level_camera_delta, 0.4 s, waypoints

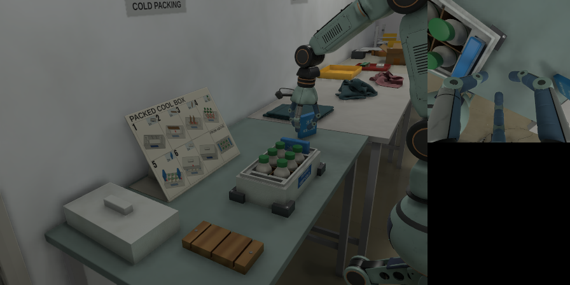R 293 420 1144, -7 100 4, 51 0 86, 43, tips 0 -30 147, 25 14 146, -26 15 146. Base. Camera 566, -2 38 93, 100 6 0

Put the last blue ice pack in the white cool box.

R538498609500451488499t500500500i500500500m501500500
